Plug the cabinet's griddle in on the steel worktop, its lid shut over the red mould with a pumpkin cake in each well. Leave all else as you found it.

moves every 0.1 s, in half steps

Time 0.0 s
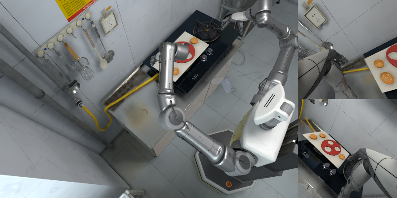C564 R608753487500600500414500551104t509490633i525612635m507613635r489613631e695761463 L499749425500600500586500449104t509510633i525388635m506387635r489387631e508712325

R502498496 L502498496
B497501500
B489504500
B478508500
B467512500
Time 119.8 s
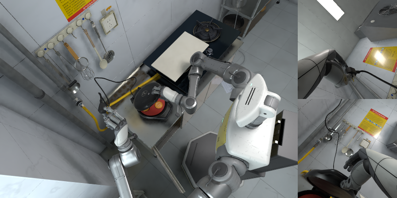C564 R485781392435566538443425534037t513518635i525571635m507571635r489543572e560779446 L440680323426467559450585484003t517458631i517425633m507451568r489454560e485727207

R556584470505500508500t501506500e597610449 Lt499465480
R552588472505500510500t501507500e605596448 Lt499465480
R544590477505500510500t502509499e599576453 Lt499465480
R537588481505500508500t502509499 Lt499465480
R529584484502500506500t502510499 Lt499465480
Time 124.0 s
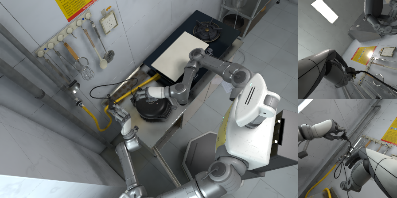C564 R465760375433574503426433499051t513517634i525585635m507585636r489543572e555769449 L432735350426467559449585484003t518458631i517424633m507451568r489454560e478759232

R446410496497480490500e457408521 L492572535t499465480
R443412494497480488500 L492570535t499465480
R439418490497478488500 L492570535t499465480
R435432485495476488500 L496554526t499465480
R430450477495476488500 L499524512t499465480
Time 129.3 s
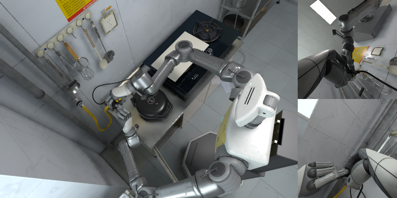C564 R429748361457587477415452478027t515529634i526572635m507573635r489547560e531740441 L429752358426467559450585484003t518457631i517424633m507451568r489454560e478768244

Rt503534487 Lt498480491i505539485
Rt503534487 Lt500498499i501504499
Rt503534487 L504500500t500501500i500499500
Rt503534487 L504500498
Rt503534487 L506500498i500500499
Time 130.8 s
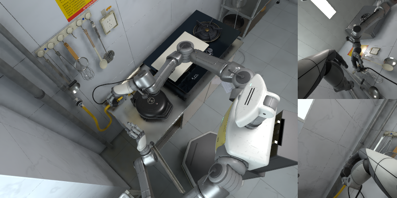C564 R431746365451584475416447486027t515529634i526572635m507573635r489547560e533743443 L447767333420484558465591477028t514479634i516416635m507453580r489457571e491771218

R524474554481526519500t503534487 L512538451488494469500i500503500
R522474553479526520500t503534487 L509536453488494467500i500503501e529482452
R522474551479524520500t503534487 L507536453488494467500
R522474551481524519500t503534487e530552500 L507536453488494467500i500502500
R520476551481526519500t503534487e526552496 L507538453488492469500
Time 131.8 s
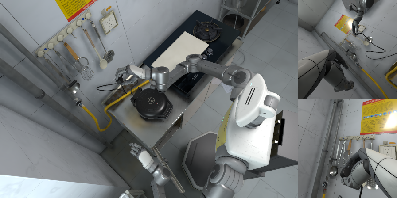C564 R440731392416552481446428544027t515529634i526572635m507573635r489547560e548772442 L451792308424548545527585455026t514479634i517420635m507453580r489457571e507760194

R518474549481526519500t503534487 L508544471486492469500e507478485
R516476549481526519500t503534487 L508544475488492467500e505484490
R513476547479526520500t503534487 L510548477488494467500e503486492
R513476547479526520500t503534487 L511548479486494467500e500486494
R513476547481526519500t503534487 L509548479486494467500e496488500
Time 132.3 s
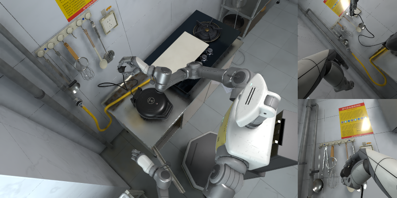C564 R443724405406534494471432567027t515529634i526572635m507573635r489547560e549782434 L453807301441574533554566448026t514479634i517420635m507453580r489457571e509755191

R511478547481526519500t503534487 L509548483488494467500e490488503
R509478545481526519500t503534487 L509550483488492467500
R509478545481526519500t503534487e484512469 L509550483486492469500
R509476545481526519500t503534487e482506471 L509550483486494469500
R507476546481526519500t503534487e478504470 L509550483486494467500
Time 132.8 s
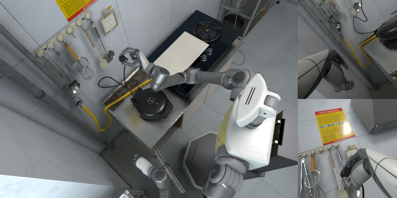C564 R444717419402518512500443582027t515529634i526572635m507573635r489547560e546786426 L456822296465592520574540446026t514479634i517420635m507453580r489457571e506752192

R505478544479526520500t503534487e474500468 L509552483486494467500
R505476544481526519500t503534487 L507540487488494473500
R505476544481526519500t503534487 L504518494
R507478546481524519500t503534487
R507476546481524519500t503534487 L504498500500500500500
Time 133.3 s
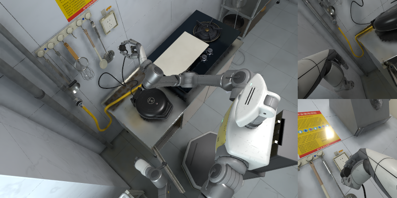C564 R445711431405504532528461588027t515529634i526572635m507573635r489547560e539785418 L457829293480597514581524447026t514479634i517420635m507453580r489457571e503750194

R505476546479526520500t503534487
R505476544479526520500t503534487e463470481
R505476544481526517500t503534487
R503476546481526517500t503534487
R497476546481524519500t502534487
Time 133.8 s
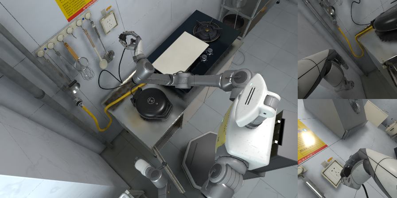C564 R445705444415497553553485583027t515529634i526572635m507573635r489547560e529777413 L457829293480597514581524447026t514479634i517420635m507453580r489457571e503750194

R485478547483524517500t502534487
R473484548483522515500t502534487
R465488545487516513500t502534487
R470492534491510509500t502534487
R487494517t502534487
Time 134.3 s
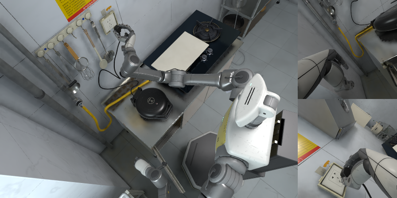C564 R438702456425495566566501575027t515529634i526572635m507573635r489547560e520765409 L457830293480597514581524447026t514479634i517420635m507453580r489457571e503750194

R500496504t502534487
Rt502534487
R504498502500502500500t502534487
Rt502534487
Rt502534487
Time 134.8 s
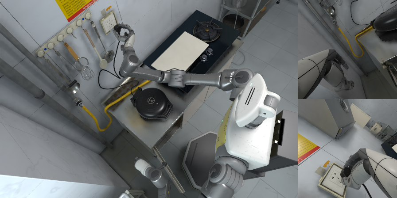C564 R438702456425495566566501575027t515529634i526572635m507573635r489547560e519764409 L457830293480597514581524447026t514479634i517420635m507453580r489457571e503750194

Rt502534487
Rt502534487
Rt502534487 L504496504
R504500504t502534487
Rt502534487 L502498502
R504498502t502534487
Rt502534487
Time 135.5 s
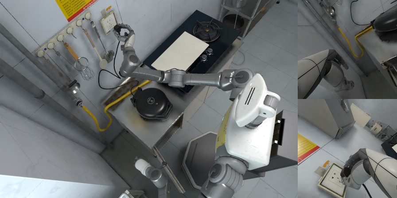C564 R438702456425495566566501575027t515529634i526572635m507573635r489547560e520764409 L457829293480597514581524447026t514479634i517420635m507453580r489457571e503750194

Rt502534487
R492498507500500502500t502534487
R481498511500500504500t502534487
R477498516498500504500t502534487
R481496519t502534487
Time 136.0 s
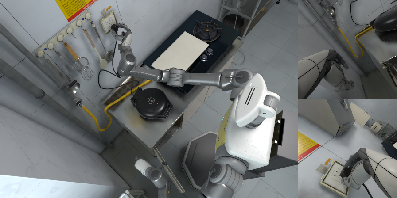C564 R433701458425494566566503575027t515529634i526572635m507573635r489547560e518761409 L457829293480597514581524447026t514479634i517420635m507453580r489457571e503750194

R483496521t502534487
R483498521t502534487
R483498519t502534487
R485500517t502534487
R487500515t502534487
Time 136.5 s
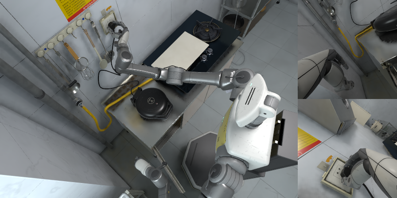C564 R429701462426494567566503575027t515529634i525572635m507573635r489547560e516757409 L458829293480597514581525447026t514479634i517420635m507453580r489457571e503750194

R483500519t502534487m499483494
R483502521500498500500t504534487
R483502519t504534487m499483494
Rt504534487
Rt504534487
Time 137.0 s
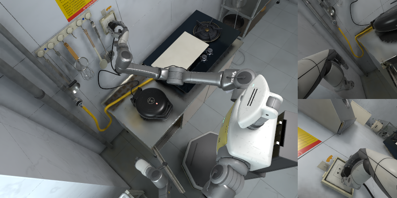C564 R428701463425494566566503575027t515529634i525572635m506573634r489547560e516756409 L458829293480597514581525447026t514479634i517420635m507453580r489457571e503750194

Rt504534487
R489502515t504534487
R500500506t504534487
R510498497t504534487e505504508
R510498497t504534487e502502506
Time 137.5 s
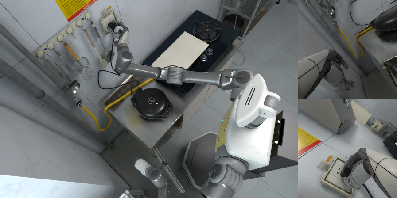C564 R429702462425494566566503575027t515529634i525572635m506573635r489547560e517757410 L457830294480597514581524447026t514479634i517420635m507453580r489457571e502750194

Rt504534487
Rt504534487
Rt504534487
Rt502523493i499489497m500488496 Lt501497500i500502500
R506498500t500506499i500497499m500497499 Lt501494500i500505500
R504498502t500499500i500501500m500501500 L502500500t502491500i500508500
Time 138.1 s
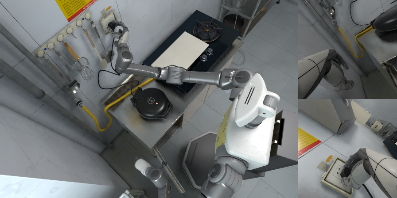C564 R429702462425494566566503575028t515528634i526572635m506573635r489547560e517757410 L457829294480597514581524447022t514476634i517422635m507453580r489457571e503750194

L502502502t501495500i500509500
Ri500501500m500501500 L502502502t501496500i500505500
Rt500500499i500501500m500501500 Lt500499500i500501500
Rt500497500i500504500m500504500 L502500502t501482495i502516495m500500498r500499499
Rt499492500i500508500m500508500r500498504 Lt500499500i499502500m499500500r500500501
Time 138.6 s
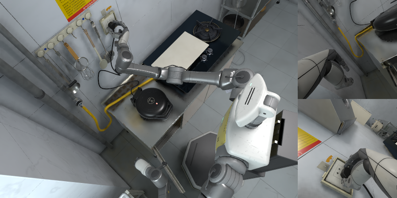C564 R429701462425494566566503575032t515526634i526574635m506575635r489547560e517757410 L457830293480597514581524447012t515470634i517429635m507453580r489457571e503751194

R508500499t498491500i500510500m501510500r500499506 Lt500494499i500506499r500500501
R515500491t499494500i500506500m501506500r500499506 Lt501480492i503519492m500500498r500500498
R527500480m501502500r500499506 Lt499503501i499496501m500500501r500499500
R538498471m500499500r500498505
R549498462 Lr500500502
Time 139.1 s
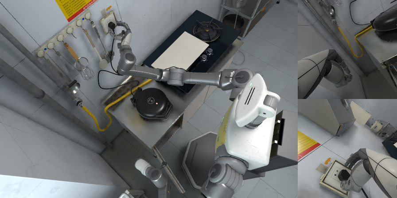C564 R434702458425494566566503575050t513518634i526584635m507584635r489544569e519761410 L457830294480597514581524447001t517462633i517436634m507453580r489456571e503751194

R559502456
R567504451r500500501
R568502449 Lt500501500i500499500
R561502453e513530489
R536502475
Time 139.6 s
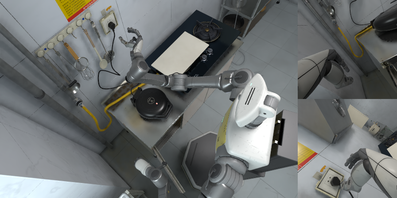C564 R450703445425494566565503576050t513517634i526584635m507584635r489543571e523772406 L457830294480597514581524447008t516467634i517432635m507453581r489456572e503751194

R512500495
hold
hold
B499500500
L504498500 B491502499
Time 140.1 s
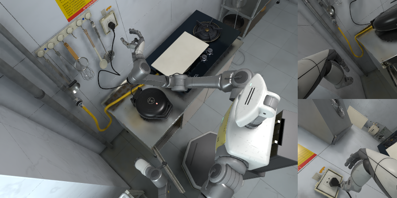C564 R451703444425494566566503575050t513517634i526584635m507584635r489543571e524773406 L457830294480597514581524447008t516467634i517432635m507453581r489456572e503751194

B479505497
B466507495
R516490493 B455509494
B447511493
B442513492
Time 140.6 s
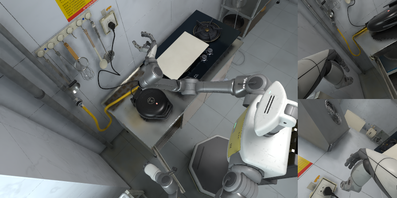C564 R471703436426494567567503574050t513517634i526584635m507584635r489543571e542773397 L475830285480597514580524445008t516467634i517432635m507453581r489456572e518751185

B439513492
B440513492
B444512492
B450511493
B459509495
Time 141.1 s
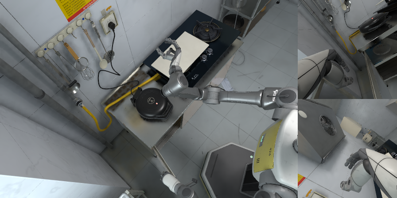C564 R502702422428494569569503572050t513517634i526584635m507584635r489543571e571773381 L500830272480597515578525443008t516467634i517432635m507453581r489456572e541751171

B471506496
B484503498
L498500504
hold
hold
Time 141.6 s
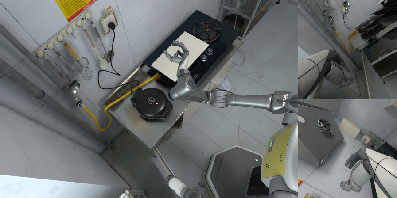C564 R509703419429494570570503571050t513517634i526584635m507584635r489543571e579773377 L506831268481597515578524442008t516467634i517432635m507453581r489456572e546751167

hold
hold
hold
hold
hold
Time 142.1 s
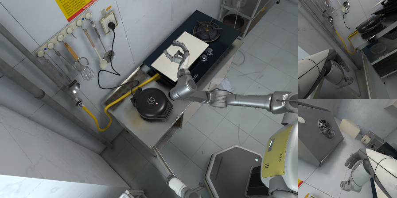C564 R509703419429494570570503571050t513517634i526584635m507584635r489543571e579773377 L507830268481597515578525442008t516467634i517432635m507453581r489456572e547751166

hold
hold
L496530470498502498500
L490566445496502496500
L493584452496502496500
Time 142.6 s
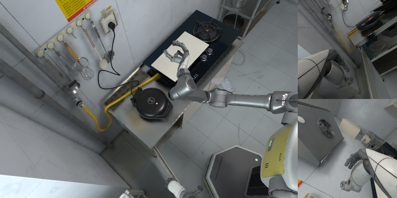C564 R509703419429494570570503571050t513517634i526584635m507584635r489543571e579773377 L506837262482597513578522441008t516467634i517432635m507453581r489456572e549752165

L502588476498504498500e517552509
L512586499e513562517
L523578512500502500500e516566521
L540550529502504502500e515556519
L559522542502506504500
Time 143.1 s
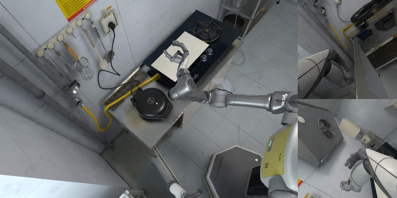C564 R509703419429494570570503571050t513517634i526584635m507584635r489543571e579773377 L510858263483598514576522438008t516467634i517432635m507453581r489456572e554768168

L568508547502506504500
L570504555502506504500
L569502565504504504500e506548532
L568502575506504506500e507554540
L566502581507504508500e511562547
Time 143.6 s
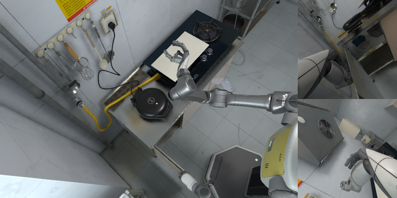C564 R509703419429494570570503571050t513517634i526584635m507584635r489543571e579773377 L528860279480596518572527436009t516468634i517432635m507453581r489456572e557780175

L567504587507504510500e518568555
L563504592509504509500e520568561
L555504594511506511500e521566567
L545506597513506513500e521562571
L537506600515506513500e521556575
